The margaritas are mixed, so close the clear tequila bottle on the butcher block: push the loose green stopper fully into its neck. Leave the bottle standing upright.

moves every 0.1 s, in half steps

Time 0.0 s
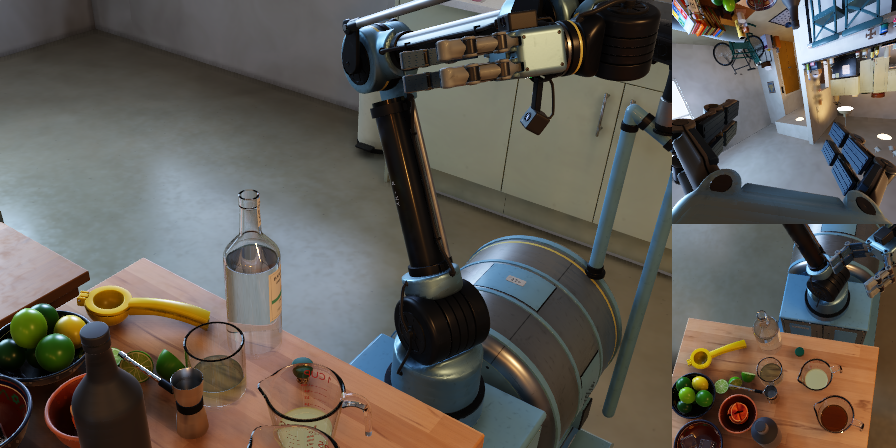C532 R527575453403507476519459411120

R501498504500500500489
R503508506497502494500
R500524512490506485479
R495546522483510474500
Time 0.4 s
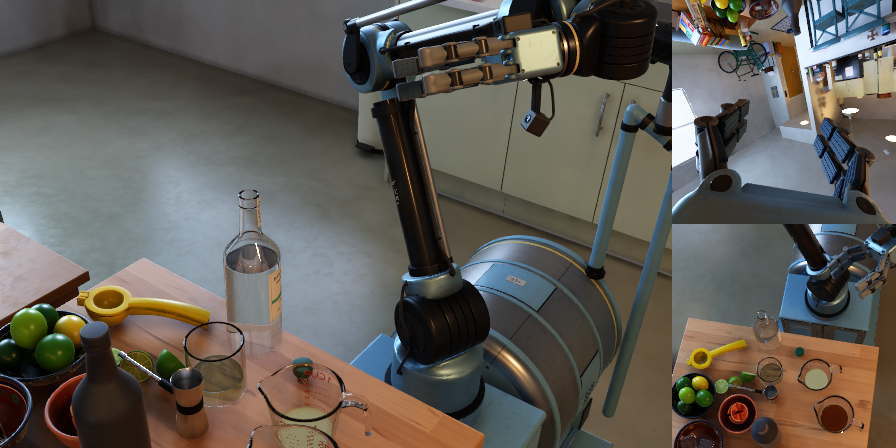C532 R526578455403513478513454412098

R488568531476514465488
R483592538467520456500
R481610542458528448488
R476620543450536445500
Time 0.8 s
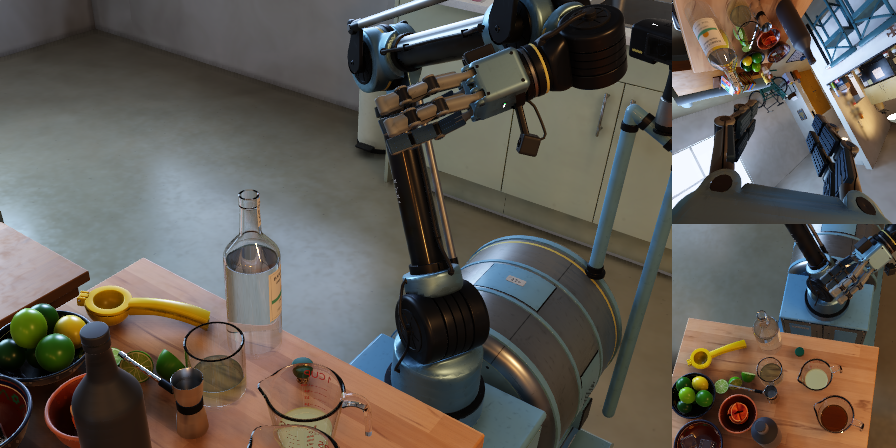C532 R521598462409538487482433428078

R477620541445542443500
R477614535442544446490
R480600530444546451500
R479590524447546455488
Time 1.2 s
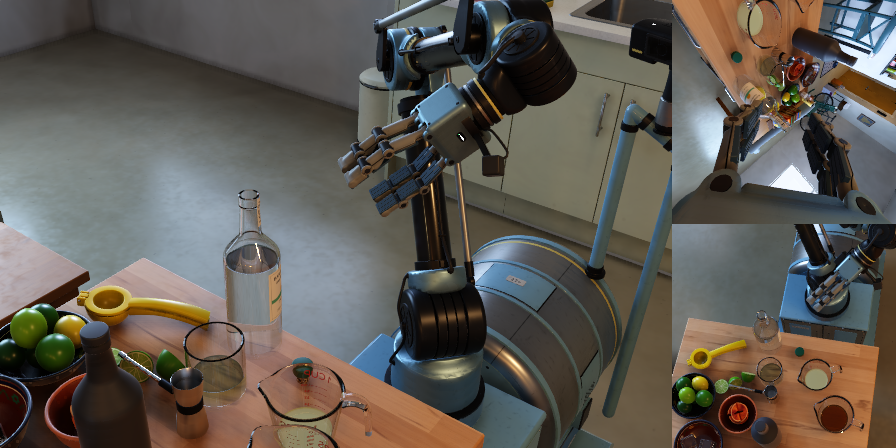C532 R516622468425565493439427470065

R479584520449546459500
R480580516448546465500
R478578513450546467490
R477580509449548469500
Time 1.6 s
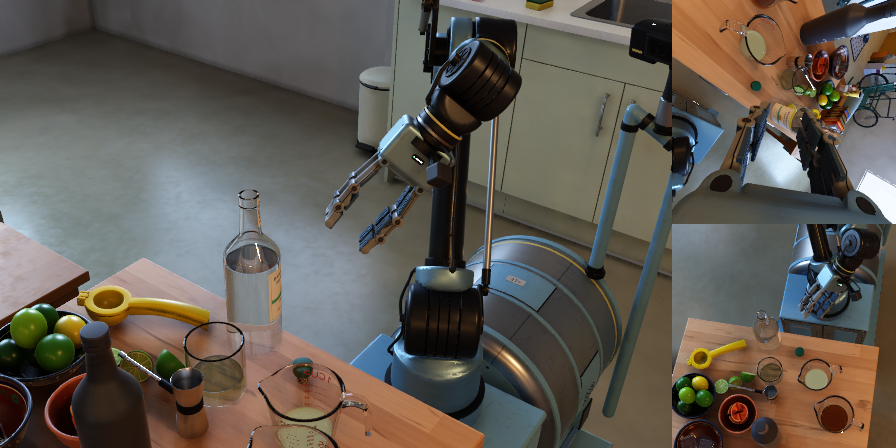C532 R511639471441580489420443518047

R471582506449550471500
R469584504449550473500
R466584500447552473500
R465584494445556473500
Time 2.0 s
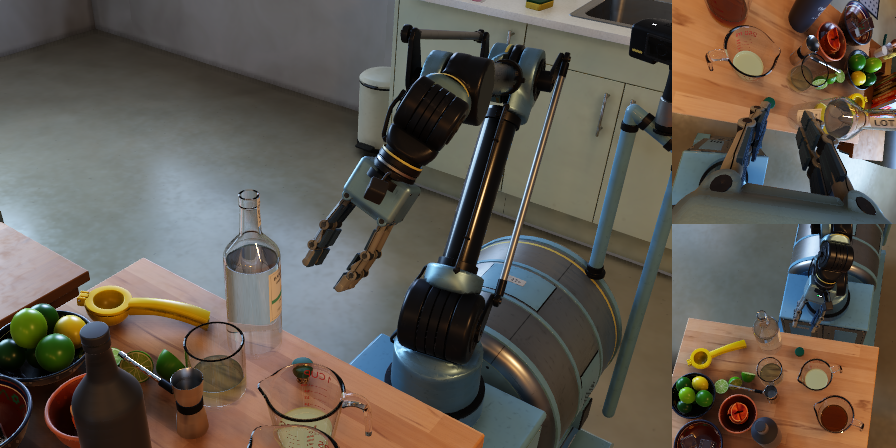C532 R505655471450584480425470558047

R467572490451552476500
R473556491460542481500
R481538494477524489500
R487524494490510497500
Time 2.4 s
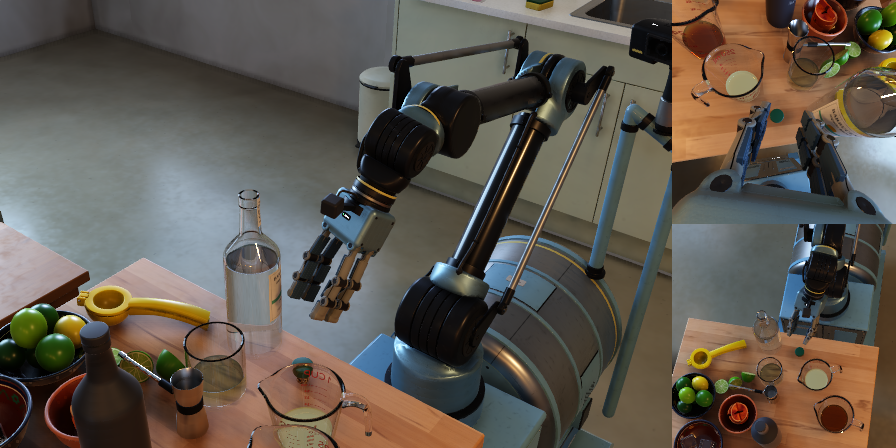C532 R499669468455584470444500583047

R492512497
R496506500
hold
hold
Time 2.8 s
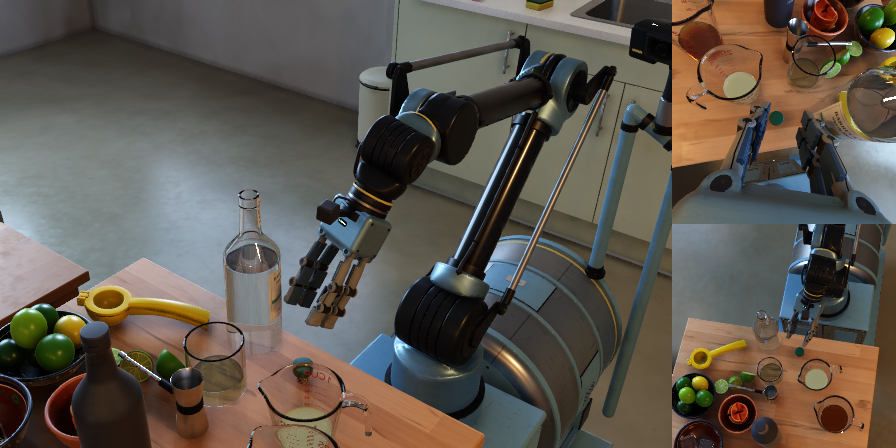C532 R498670467455584470445500583047

hold
hold
hold
R504496502
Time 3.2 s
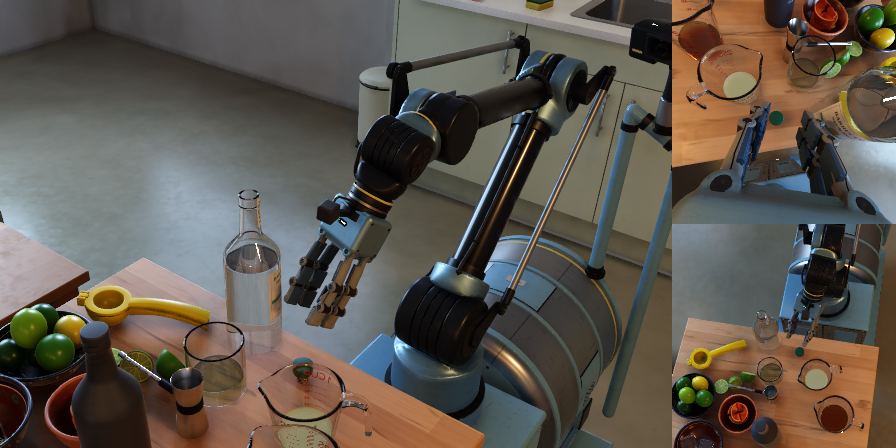C532 R498670467455584470445500583047

hold
hold
hold
R506512501
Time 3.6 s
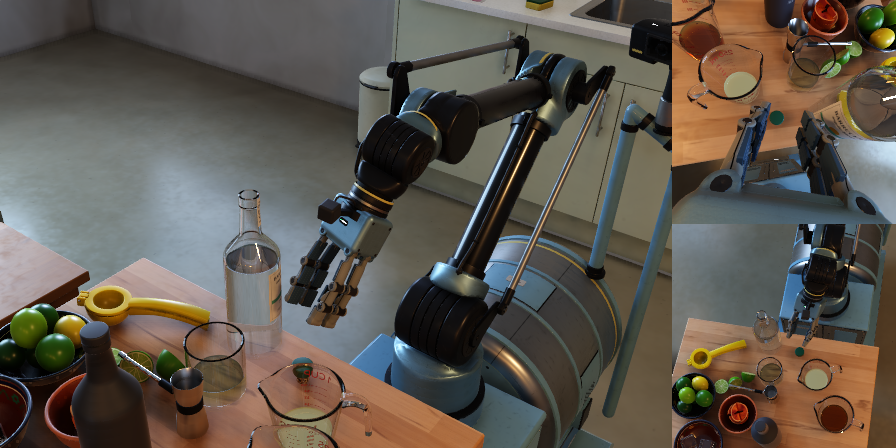C532 R498670468455584470445500583047

R510528497
R505548491
R494560485
R482564482
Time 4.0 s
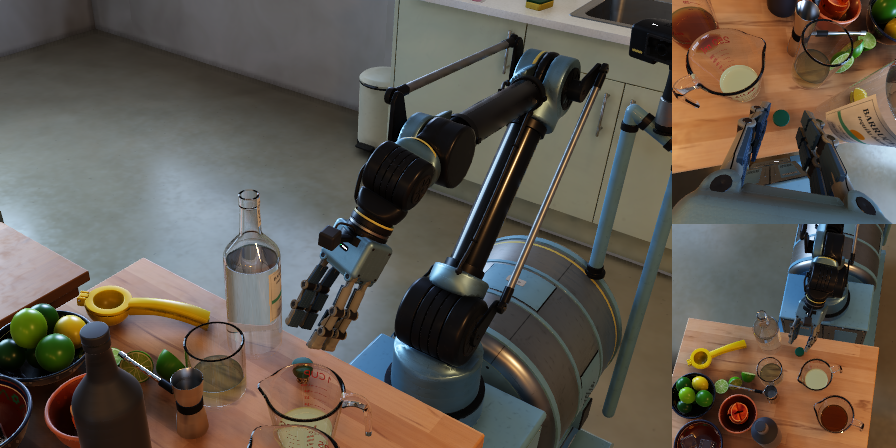C532 R499679465455584470445500583047

R476560481
R476550485
R481536488
R489520495
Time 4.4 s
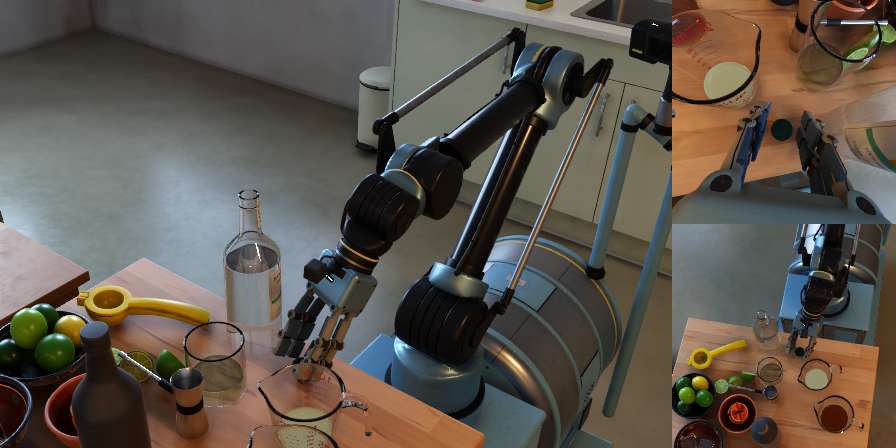C532 R493691461455584470445500583047

R494510497
hold
hold
R502496502500500500471
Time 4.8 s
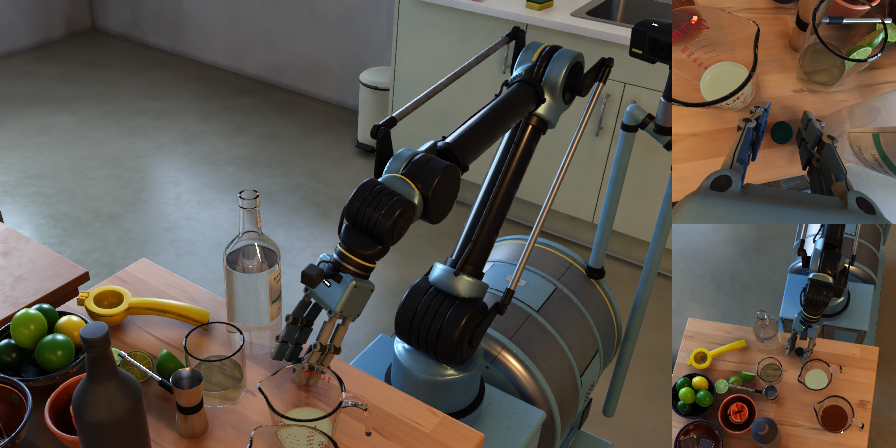C532 R493692461455584470445500583047

hold
hold
hold
hold
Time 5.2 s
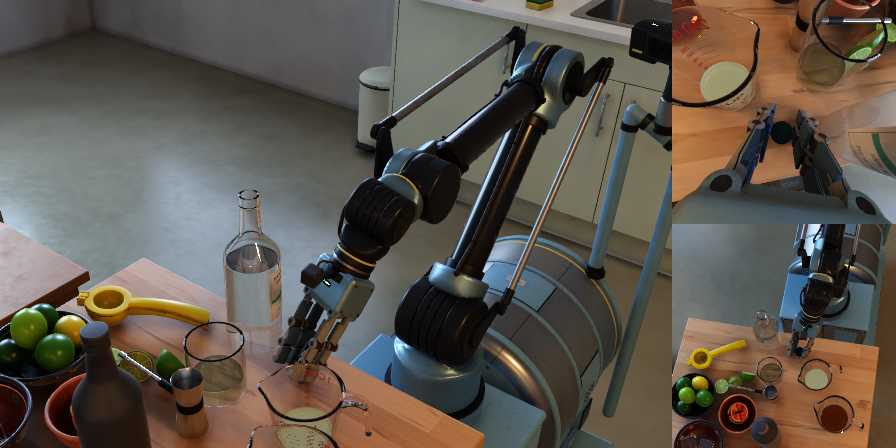C532 R493692461455584470445500583031

hold
R502482502
R502462502
R502436502
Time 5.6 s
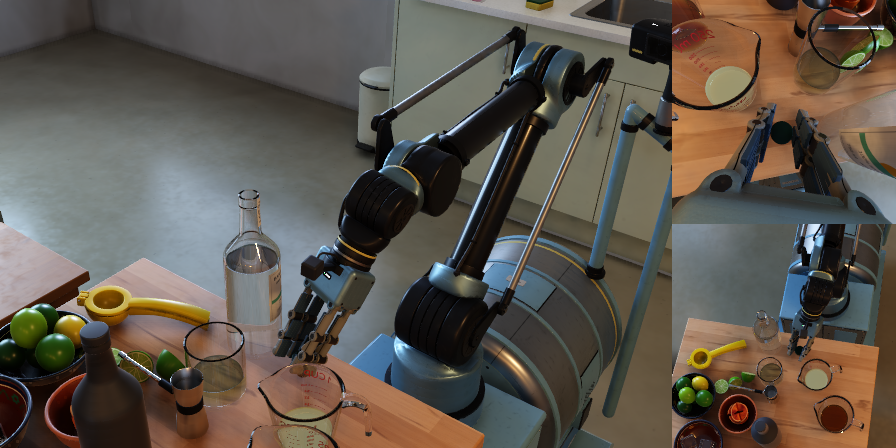C532 R493687461455584470445500583031

R502414502
R500396502500498502500
R500386502
R498382504
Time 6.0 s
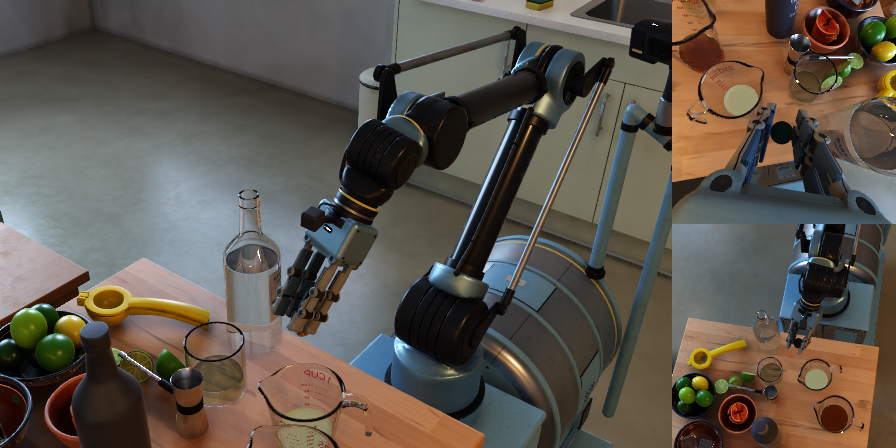C532 R493666461455584470444500583031

R497382506
R495382507
R493382511
R486382516
